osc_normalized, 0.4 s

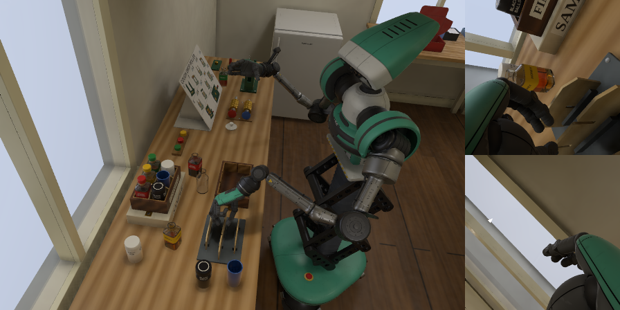R 437 -260 385, 31 95 10, 89 -33 31, 96, tips 15 -12 123, 21 106 124, 4 106 125, -13 107 122, -28 104 102. L 564 277 101, 12 46 -88, -97 25 0, 17, tips 15 -31 124, 24 -63 125, 7 -63 125, -10 -41 66, -22 -39 59. Base. Camera 662 1021 1061, -11 -75 -66, -99 11 5

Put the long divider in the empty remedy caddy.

[0.000, 0.000, 0.000, 0.000, 0.000, 0.000, -1.00, 0.000, 0.000, 0.000, 0.000, 0.000, 0.000, 0.000, 0.000, 0.000, 0.000, 0.000, 0.000, 0.000, 0.000, 0.000, -0.004, -0.001, -0.182, 0.000, 0.000, 0.000, 0.83, 0.001, -0.020, -0.003, -0.003, 0.011, -0.003, -0.006, 0.015, -0.009, 0.000, 0.000, -0.006, 0.000, 0.000, 0.000, 0.000, 0.000, 0.000]
